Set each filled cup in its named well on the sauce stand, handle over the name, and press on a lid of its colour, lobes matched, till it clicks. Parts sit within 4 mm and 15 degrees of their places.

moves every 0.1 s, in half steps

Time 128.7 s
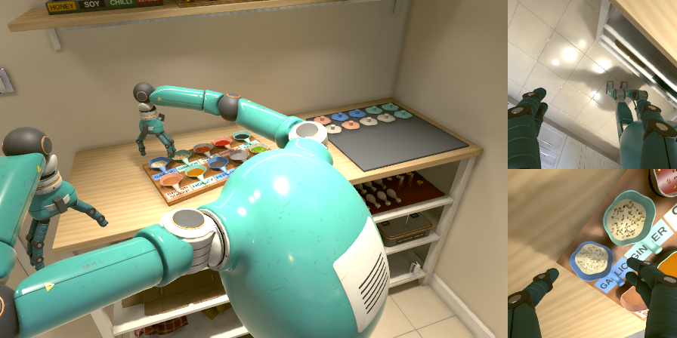C534 R404663520500600497597500475098t500442645i512557647m488557647e478617516 L396633381500600499562501578126t500575645i512426647m488426647e410598311

hold
R506484502t500506500i500497500m500497500
R518468506t500513500i500489500m500490500
R547470518i500489500
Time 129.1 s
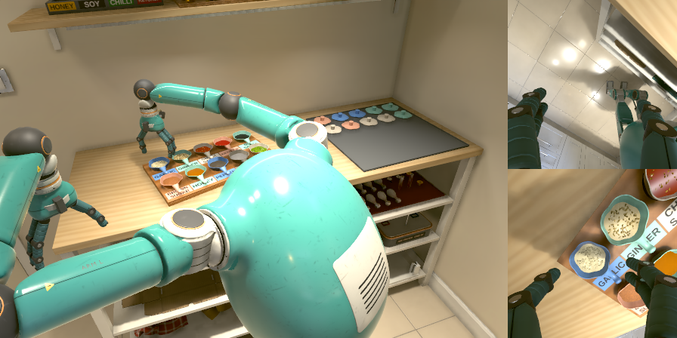C534 R405659520500600498597500475090t500447646i512554647m488554647e479615517 L396633381500600499562501578126t500575645i512426647m488426647e410598311

R577486528500498500500i500489500m500490500
R601496539t500504500i500489500m500489500
R614500545500498500500t500503500i500488500m500489500e616492569
R622500545t500504500i500488500m500489500
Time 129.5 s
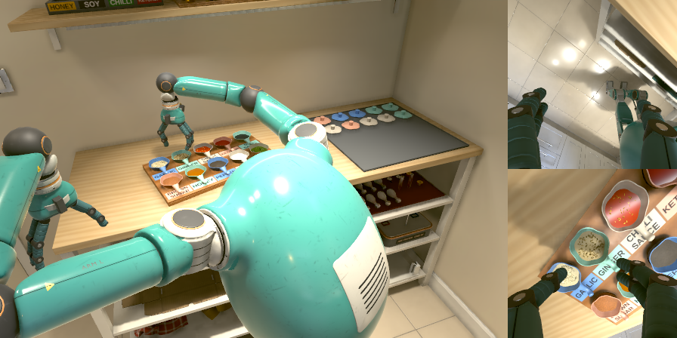C534 R425657528499600498597501477069t500455646i512540647m488541647e500615532 L396633381500600499562500578126t500575645i512426647m488426647e410598311

R624500545500496497500t500507500i500489500m500488500
R624502545t500509500i500495500m500495500
R622502545500496500500t500512500i500495500m500494500
R622500545t500502499i500497499m500497499
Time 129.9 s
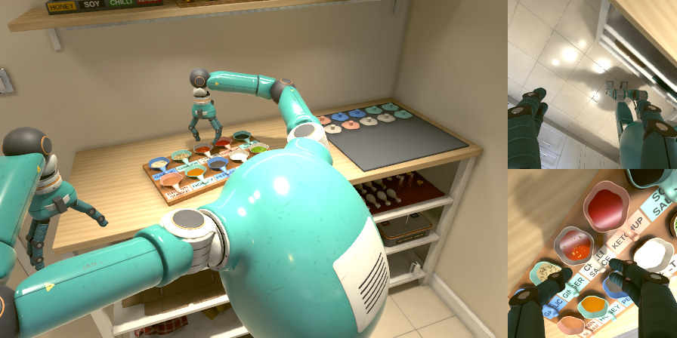C534 R449658537500600499598500479053t500462646i512532647m488533647e527614539 L396633381500600500562500578126t500575645i512426647m488426647e410598311

R622498545498498499500t500504499i500493499m500492499
R622500545498496499500t500501500i500499500m500499500
R620500547501496498500t500505500i500498500m500498500
R620500547501496498500t500502500i500502500m500502500
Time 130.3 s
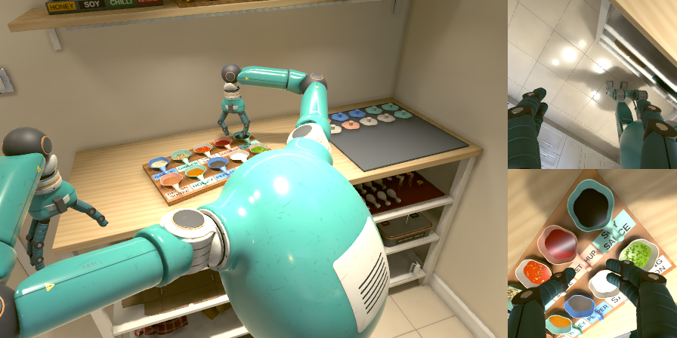C534 R479658548500600499598500481043t500468645i512528646m488528647e553610537 L396633381500600500562500578126t500575645i512426647m488426647e410598311

R620498547t500502500
R620500547500498500500
R620500547502496501500
R623500546
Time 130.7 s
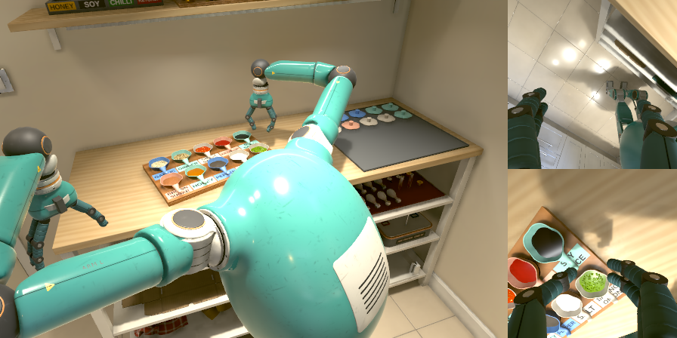C534 R506658559500600499599500484043t500469645i512529646m488529647e574600526 L396633381500600500562500578126t500575645i512426647m488426647e410598311

R620498547
R622498548501496498500
R622500548503496500500e540474455
R622500548502496501500
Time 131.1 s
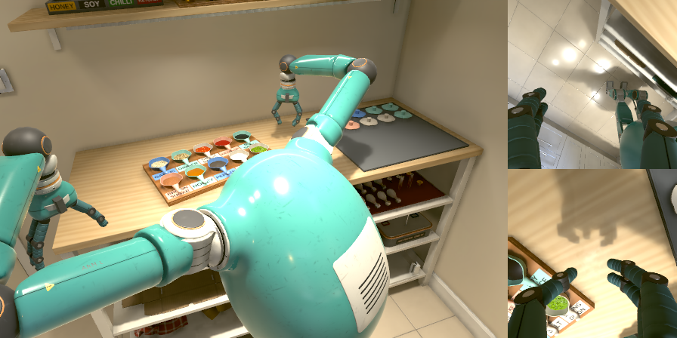C534 R532658569500600499599500486043t500469645i512529646m488529647e585592515 L396633381500600500562500578126t500575645i512426647m488426647e410598311

R622500548502496501500
R622500548
R620500547501498498500
R617500544501496498500
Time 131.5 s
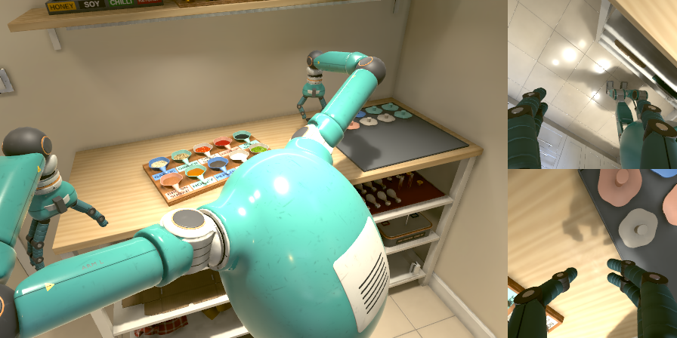C534 R559658579499600499599501488043t500469645i512529646m488529647e589590510 L396633381500600500562500578126t500575645i512426647m488426647e410598311

R613504543
R593516536503498500500
R568528527
R541532516501498498500
